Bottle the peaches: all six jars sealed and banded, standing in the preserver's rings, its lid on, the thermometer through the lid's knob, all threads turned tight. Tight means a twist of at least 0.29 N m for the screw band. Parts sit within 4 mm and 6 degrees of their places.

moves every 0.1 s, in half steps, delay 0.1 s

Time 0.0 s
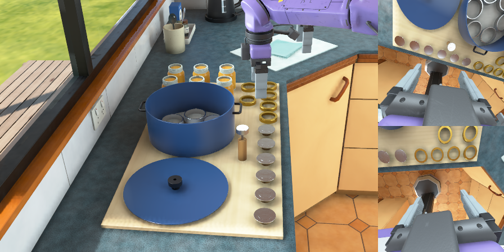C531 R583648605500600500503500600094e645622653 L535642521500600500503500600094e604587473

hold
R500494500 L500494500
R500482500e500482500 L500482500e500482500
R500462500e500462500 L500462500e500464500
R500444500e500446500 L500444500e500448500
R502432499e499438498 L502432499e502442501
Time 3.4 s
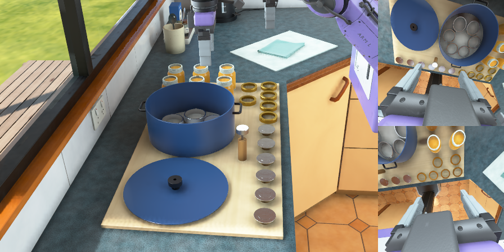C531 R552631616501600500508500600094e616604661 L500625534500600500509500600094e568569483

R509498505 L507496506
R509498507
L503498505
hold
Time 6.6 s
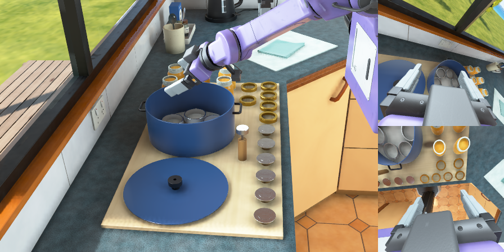C531 R551631615500600500507500600094e615605661 L480633521432554550537466587094e578561454

L531538419512524547500e496516455
L542538416510518544500e494520455
L546544405507512541500e491522458
L547552393503506540500e489526457
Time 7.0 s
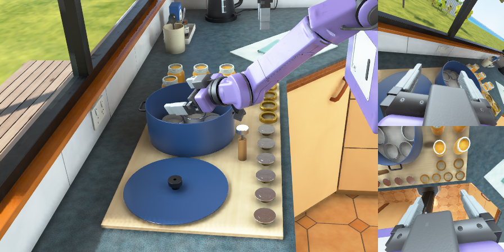C531 R551631615500600500507500600094e615605661 L484640506428529563558475578094e577565444

L549554385500502537500e486528461
L551552386498498535500e486528463
L555546393498494530500e489528466
L557540402499492527500e490526468
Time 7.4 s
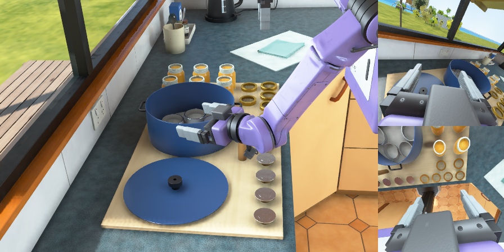C531 R551631615500600500507500600094e615605661 L491647490425516564563486577094e576568440

L556532412499490525500e494524471
L551526423498490520500e494520476
L546520434499490516500e495518480
L538514446501490513500e496514484
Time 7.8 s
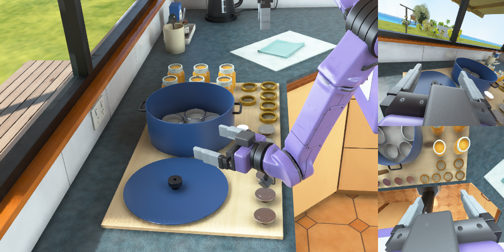C531 R551631615500600500507500600094e615605661 L501654474420505560560497580094e574573434

L530510459502492509500e498512487
L523508471500494506500e498508491
L513504483
hold
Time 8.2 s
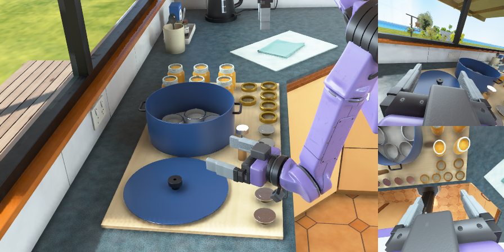C531 R551631615500600500507500600094e615605661 L506655467417501556556500583094e574574432

hold
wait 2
R497502495500502500500
R491512479504506499500
R480530453509512498500
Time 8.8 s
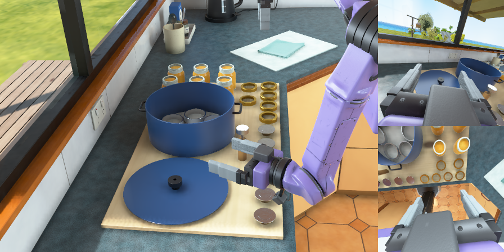C531 R551631615500600500507500600094e615604661 L506656467417500556556500583094e574575432

R469554418511516497500e435454473
R461580383513518499500e408448459
R461606352510516501500e382454446
R470626327503510503500e368466431
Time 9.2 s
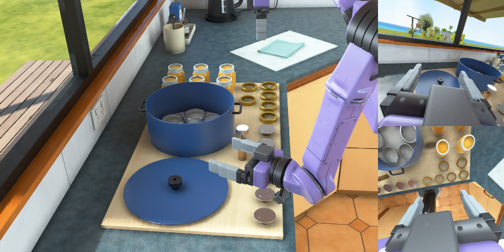C531 R547637605502600505515494599094e607598658 L507655467417500556556500583094e574575432

R490632316495502505500e366486424
R509626322488496505500e378504426
R525604345484492504500e402516437
R526574387485494502500
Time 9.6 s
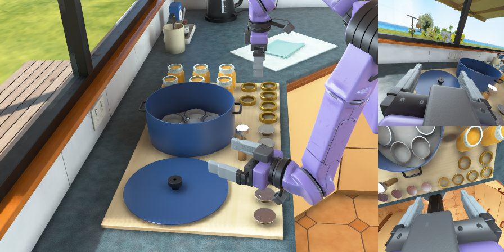C531 R544660574501600506518494598094e582594643 L506656467417500556556500583094e574575432

R521542433487496501500
hold
hold
hold
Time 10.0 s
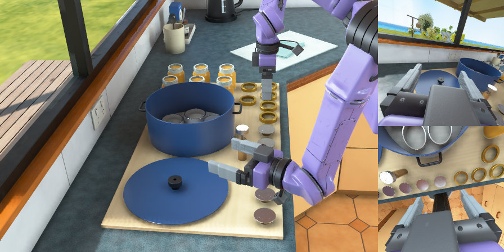C531 R547667563500600501516499599094e577596640 L506656467417500556556500583094e574575432

hold
hold
R501512498500500500475
R501528498
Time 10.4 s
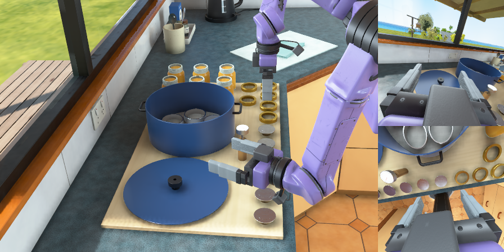C531 R547667563500600500516500599094e577596640 L506656467417500556556500583094e574575432

R502562499e482528497
R502590501e476544497
R502612499e471554494
R502614499e471556492
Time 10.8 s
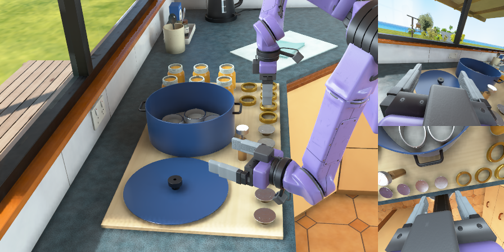C531 R548677563500600500516500599069e574601639 L506656467417500556556500583094e574574432

R502596499e477550493
R502568499
R502538499
hold
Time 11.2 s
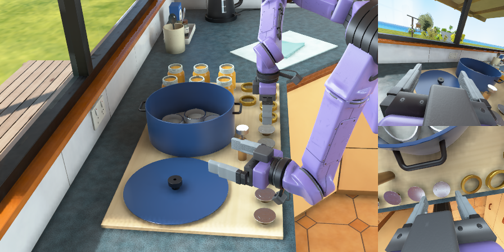C531 R548692563500600500516500599069e570608638 L506656467417500556556500583094e574575432

hold
hold
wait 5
R499508502
R499516504
